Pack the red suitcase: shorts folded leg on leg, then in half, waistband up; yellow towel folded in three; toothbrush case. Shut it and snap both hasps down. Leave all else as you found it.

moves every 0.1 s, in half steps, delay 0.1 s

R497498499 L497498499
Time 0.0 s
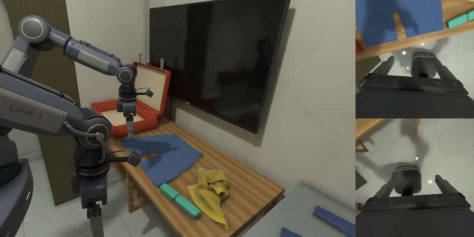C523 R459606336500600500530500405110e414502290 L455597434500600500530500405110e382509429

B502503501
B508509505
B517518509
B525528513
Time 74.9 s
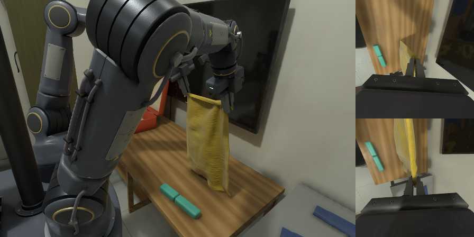C523 R543553399531590530572457555007e489503311 L511553440537590521572457554004e410496418

R468454539503500493500 L466454540504498495500
R465456541504498495500 L463454542506500494500
R463458542504500495500 L461458544506500494500
R461458544504500495500 L458460546504500495500
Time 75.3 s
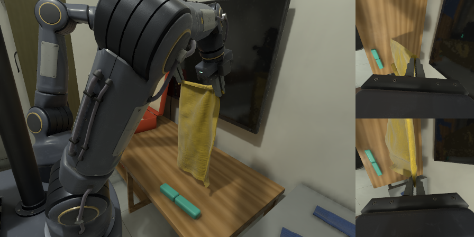C523 R536543408534588533570453554007e491503316 L504543449541588524570452553004e401495422

R458460546504500495500 L456460547504500495500
R455462548504500495500 L453460549504500495500
R453464549505500492500 L451464550504500495500
R451466550505500492500 L451466550504498495500
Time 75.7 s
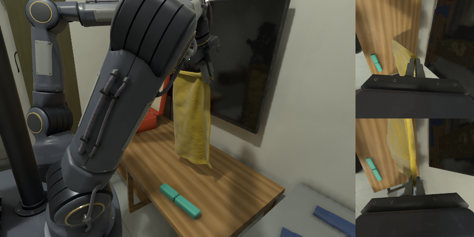C523 R527535418538586535568449552007e493503323 L495535460545585527568448552004e392495425

R448468549504500495500 L448468549504498495500
R450470548504500495500 L448470549504500495500
R457476541504500495500 L456476542505500497500
R462482534 L463482535505500497500
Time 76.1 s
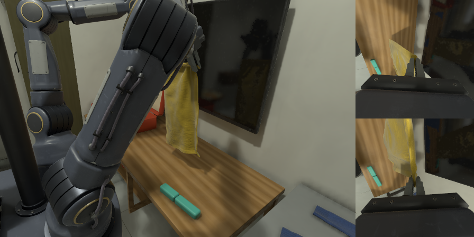C523 R516528429541583538566444550007e493503333 L484528470548583529566444550004e383496428

R475490521501500497500 L476488522
R484494512 L484492512
R492496503502500499500 L493496504
hold
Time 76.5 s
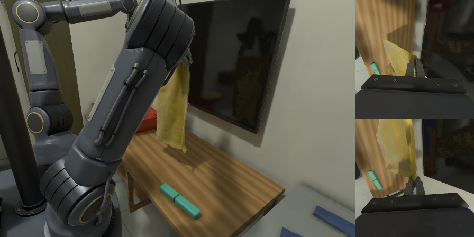C523 R511526434542582538565443550007e492503337 L480526475549582530565443550004e380497429

hold
hold
hold
hold
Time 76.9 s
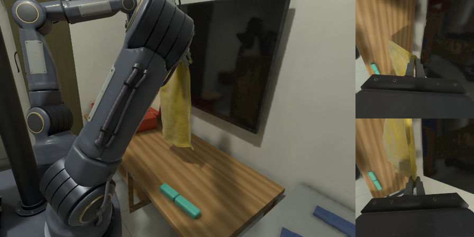C523 R511526434542582539565443550007e492503337 L480526475549582530566443550004e380497429

hold
hold
hold
hold
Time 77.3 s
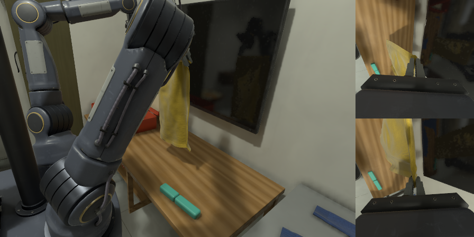C523 R511526434542582539565443550007e492503337 L480526475549582530566443550004e380497429

hold
hold
hold
hold
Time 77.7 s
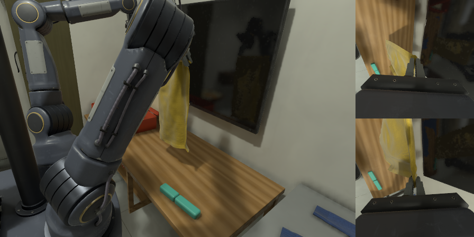C523 R511526434542582539565443550007e492503337 L480526475549582530566443550004e380497429

hold
hold
hold
hold
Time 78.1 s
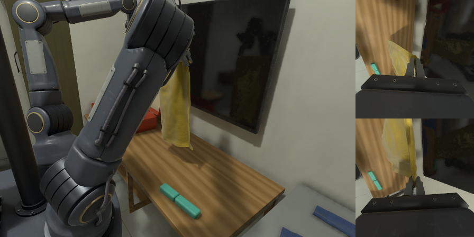C523 R511526434542582539565443550007e492503337 L480526475549582530566443550004e380497429

hold
hold
hold
hold
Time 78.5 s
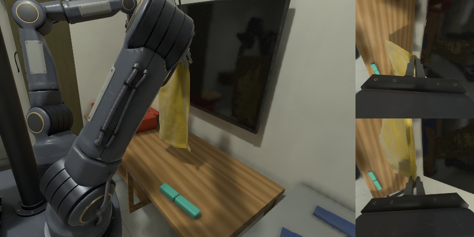C523 R511526434542582539565443550007e492503337 L480526475549582530566443550004e380497429

hold
hold
hold
hold
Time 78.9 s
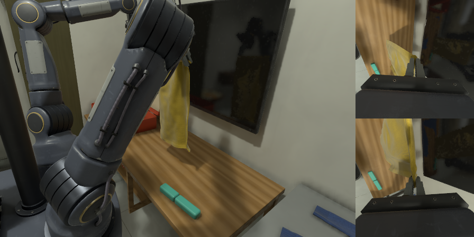C523 R511526434542582539565443550007e492503337 L480526475549582530566443550004e380497429

hold
hold
hold
hold
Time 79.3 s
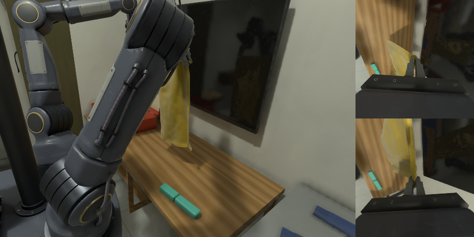C523 R511526434542582539565443550007e492503337 L480526475549582530566443550004e380497429

hold
hold
hold
hold
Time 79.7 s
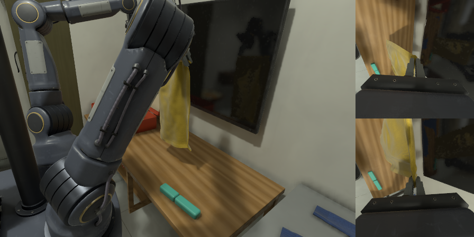C523 R511526434542582539565443550007e492503337 L480526475549582530566443550004e380497429

hold
hold
hold
hold
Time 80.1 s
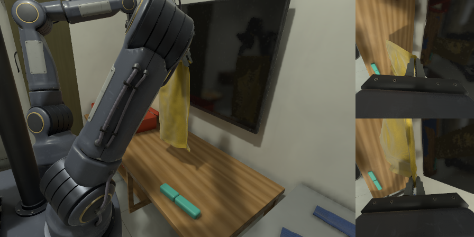C523 R511526434542582539565443550007e492503337 L480526475549582530566443550004e380497429

hold
hold
hold
hold
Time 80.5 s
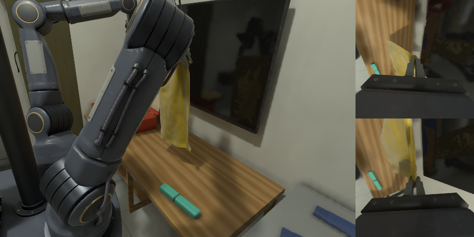C523 R511526434542582539565443550007e492503337 L480526475549582530566443550004e380497429

hold
hold
hold
hold
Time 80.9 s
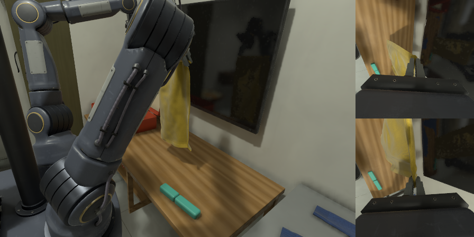C523 R511526434542582539565443550007e492503337 L480526475549582530566443550004e380497429

hold
hold
hold
R495500496e507502500 L493498497
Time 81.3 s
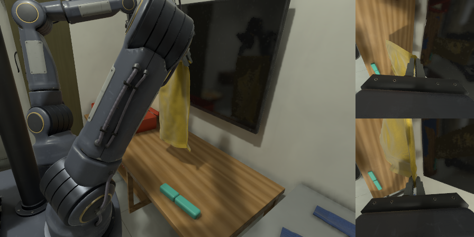C523 R511526434542582539565443550007e492503337 L480526475549582530566443550004e380497429

R491500494498500501500 L490500495
R484502489 L482500490498500501500
R471504485498500504500 L473502487498500504500
R464508480496500505500 L463506483497500507500
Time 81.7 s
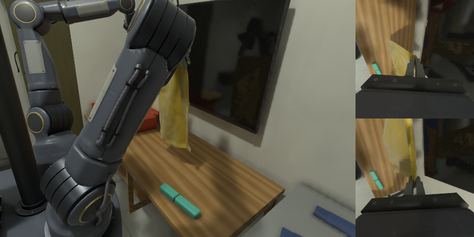C523 R508527432541583538566444550007e492503336 L476527474548583529566444550004e377497430

R459510476494500506500 L458508479497498507500
R458512475495500508500 L456510478494498506500
R458516475495500508500 L456512478494500506500
R459518476494500506500 L458514479495500508500
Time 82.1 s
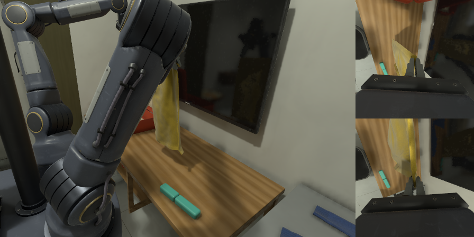C523 R499530427537586535569449552007e490501333 L467529469544586526568449552004e369500431

R459518476494500506500 L458514479495500508500
R461520475494500506500 L460514478495500508500
R461520475495500508500 L460516478495500508500
R462520477495500508500 L460518478495500508500
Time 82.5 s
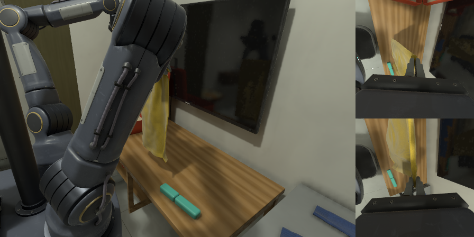C523 R490535423533589532571455554006e489500330 L459533465539589523571455554004e363502433

R464522478495500508500 L461518480494500506500
R464524478494500506500 L461520480494500506500
R464526478494500506500 L463522479495500508500
R466530476494500506500 L466524479495500508500e476516511
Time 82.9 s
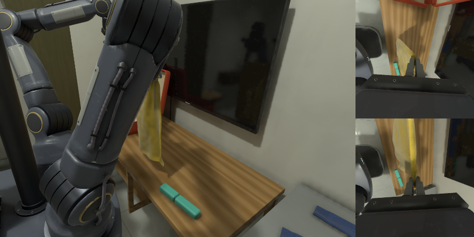C523 R483540419529592528573460556006e487500328 L451537461535592520573460555004e357505434

R467532478495500508500 L466526479495500508500
R468534480495500508500 L466530479495500508500
R471534480494500506500 L468530480495498508500
R477530482494500506500 L473526484496498505500
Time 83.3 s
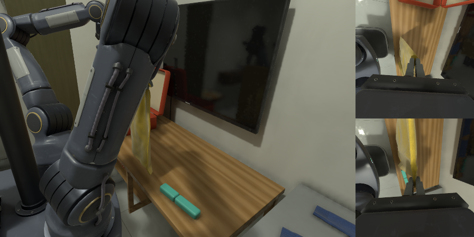C523 R476547415524594525575466557006e486500326 L444544457530594516575466557004e352509436

R481524486496500505500 L480520487496500505500
R488516489498500504500 L487514491
R493510493 L491510494499500503500
R501506497 L497506499
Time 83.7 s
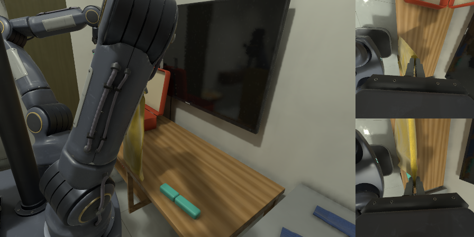C523 R473551413522595523575469558006e486499326 L441547455528595515575468558004e349510436

R507506503 L505504504
R515510509e515506512 L514508510
R523514514 L522514517
R532520520 L531522523
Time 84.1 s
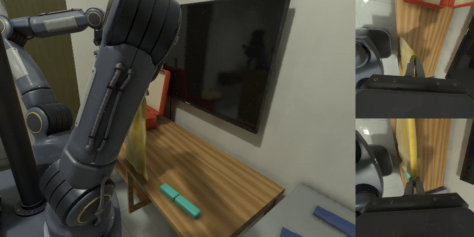C523 R476554415522595523575469558006e488500328 L444550457528595515576469558004e352509435

R537526524 L536526527
R538528526 L538528530
R539530528 L540528529
R538530526 L537528529
